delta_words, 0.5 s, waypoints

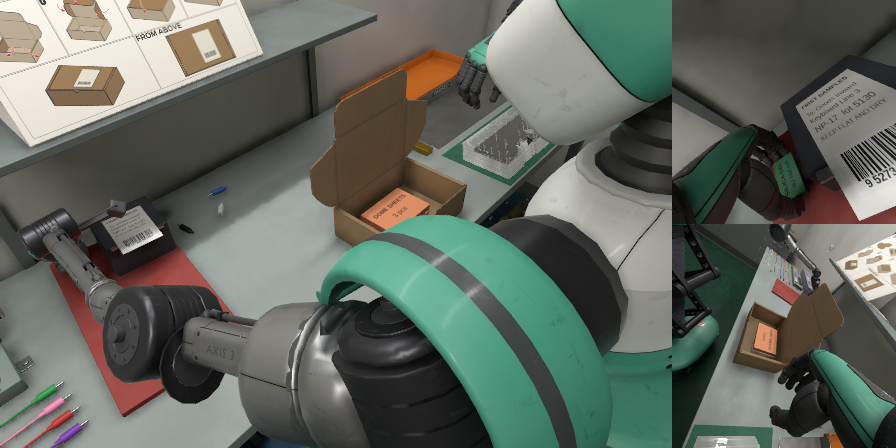R 297 468 895, 0 100 0, -90 0 -43, 32, tips 15 24 124, 21 70 126, 4 70 125, -13 71 121, -27 73 109. L -502 642 593, -4 100 5, 67 6 -74, 58, tips 15 -5 124, 21 -77 125, 4 -78 126, -13 -76 122, -28 -107 101. Base. Camera 1470, -2 67 74, 100 3 0

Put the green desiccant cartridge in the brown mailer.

R near 1 close 1t500500500i500501500m500499500l500500500 L up 16 near 2 tipaway 0 close 17t501482499i500506499m500506499r500504500l500501500 B500500500
